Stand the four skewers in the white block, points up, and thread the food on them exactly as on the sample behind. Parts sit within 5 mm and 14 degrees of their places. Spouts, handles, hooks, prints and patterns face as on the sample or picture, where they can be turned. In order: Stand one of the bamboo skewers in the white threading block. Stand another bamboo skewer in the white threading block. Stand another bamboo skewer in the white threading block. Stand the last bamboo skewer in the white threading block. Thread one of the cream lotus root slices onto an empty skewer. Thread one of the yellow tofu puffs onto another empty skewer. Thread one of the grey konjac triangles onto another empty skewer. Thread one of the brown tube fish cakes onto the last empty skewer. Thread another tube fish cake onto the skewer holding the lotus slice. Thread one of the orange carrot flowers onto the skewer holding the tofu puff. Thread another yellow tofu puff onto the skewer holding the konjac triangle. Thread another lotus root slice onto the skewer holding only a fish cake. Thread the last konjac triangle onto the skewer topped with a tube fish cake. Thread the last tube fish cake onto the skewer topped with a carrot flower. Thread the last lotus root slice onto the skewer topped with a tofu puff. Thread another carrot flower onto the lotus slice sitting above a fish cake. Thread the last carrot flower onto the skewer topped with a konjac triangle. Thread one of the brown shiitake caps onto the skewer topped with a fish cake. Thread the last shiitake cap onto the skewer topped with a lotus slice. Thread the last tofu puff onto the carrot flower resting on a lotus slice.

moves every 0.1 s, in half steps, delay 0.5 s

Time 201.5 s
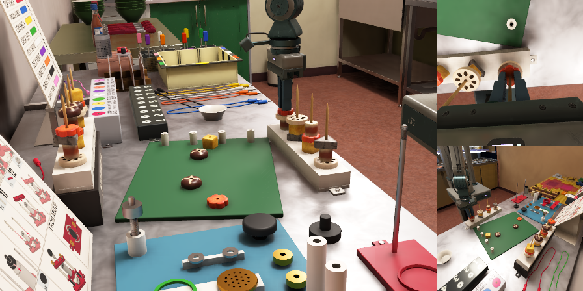C520 R534581533500600500479500598013e586454512

R441506436500508500500
R449510414500510500500
R456514402500512500500
R460514397500514500500
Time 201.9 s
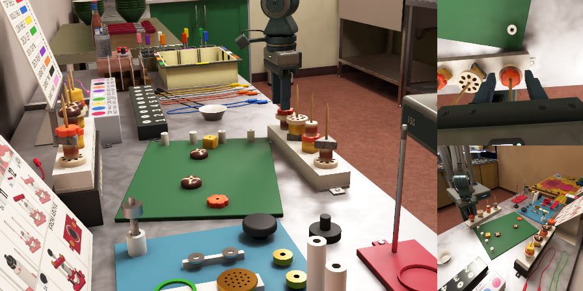C520 R529579531500600500479500598049e584455510

R462514396500516500500
R462514396500518500500
R462514396500518500500
R463516397500516500500
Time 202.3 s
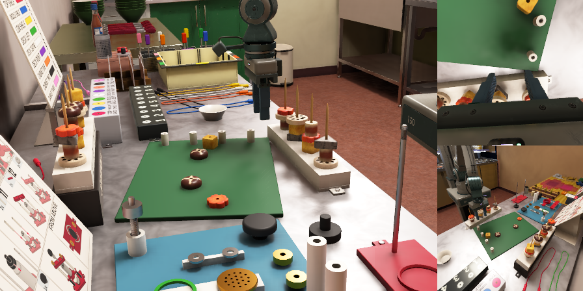C520 R517581514500600500486500599049e577459502

R463516397499516502500
R462514399499516502500
R462514399500514500500
R463516400500512500500
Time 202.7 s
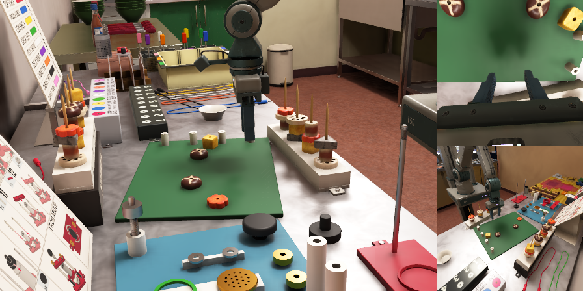C520 R508584491501600500499500600049e573465489

R465514407499510502500
R475510430499506502500
R483506455
R489502478
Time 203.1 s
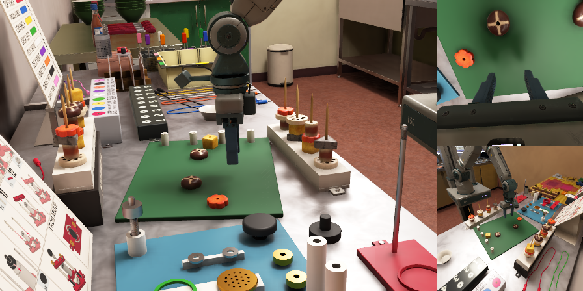C520 R500587469501600500511500599049e568474477

hold
R500500500
hold
R502502501500502500497
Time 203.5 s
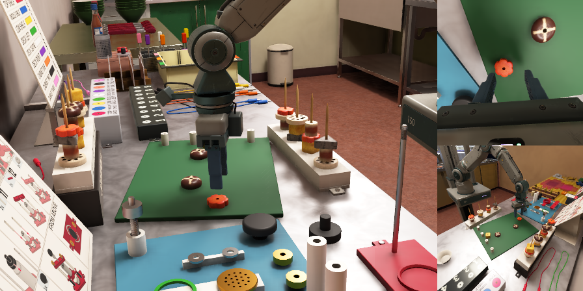C520 R494590452500600500516500599049e566482469

R502510501500502500496
R500520500
R500530500500500500497
R500536500500502500500
R500532500
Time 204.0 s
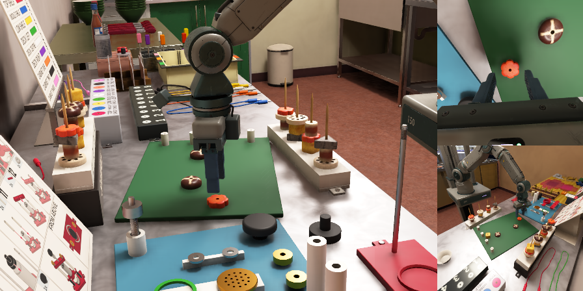C520 R494590452500600500516500599046e565482468

R500522500
R499510502
hold
hold
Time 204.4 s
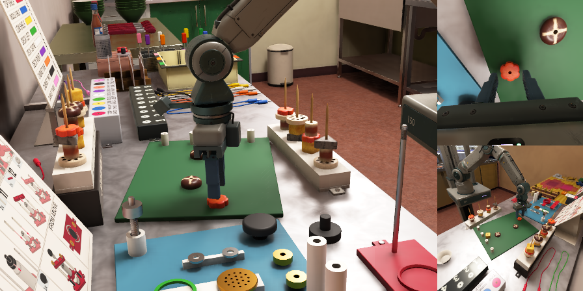C520 R494596452500600500517500598042e563485468

R500500500500500500497
R500500500500500500496
hold
R502500501500500500497
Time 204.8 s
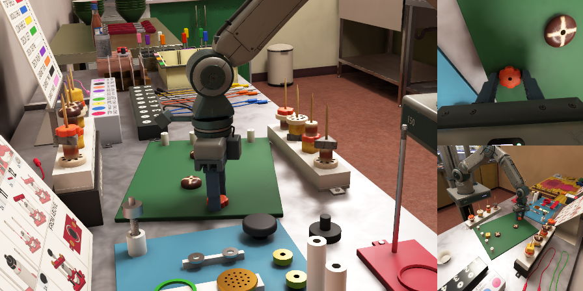C520 R494599452500600500518500598042e562487467

hold
R500500500
hold
hold
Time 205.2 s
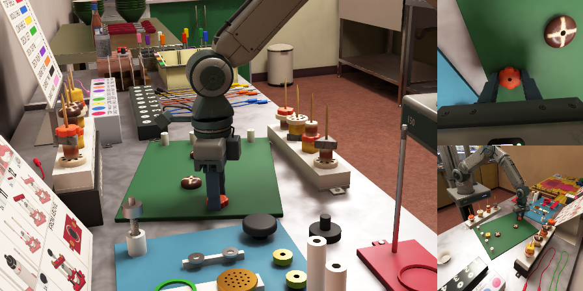C520 R494599452500600500518500598038e562487467

hold
R500500500500500500497
R500500500500500500496
R500500500500500500509
R500500500500500500497
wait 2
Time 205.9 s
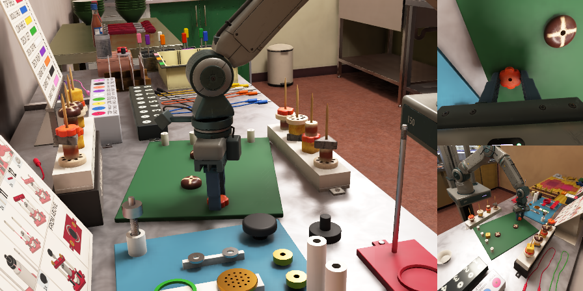C520 R494599452500600500518500598035e562487467

hold
hold
R500484500
R502466501
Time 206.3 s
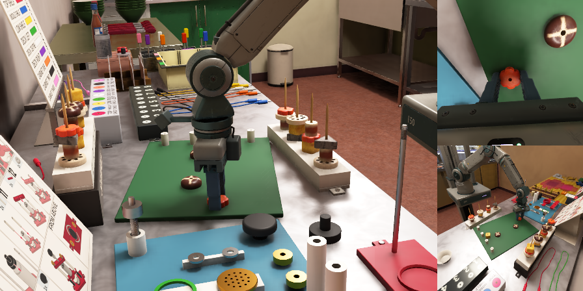C520 R494599452500600500518500598032e562487467

R509444505500498500500e524466502
R521432509500494500500
R542430519500490500500
R563432531500484500500
R573438537500480500500
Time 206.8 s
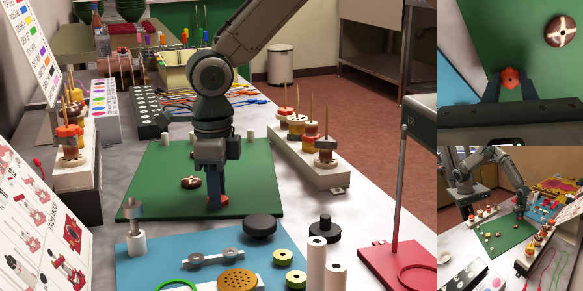C520 R494597452500600500518500598031e563485468

R578444538500478500500
R579446539501478498500
R579444539501478498500
R579444539500478500500
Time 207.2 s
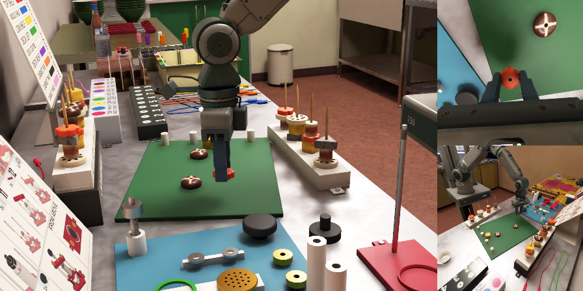C520 R500583455500600500512500599031e573472471

R578448538500478500500
R576452537501482498500
R573460534501488498500
R557474529501494498500
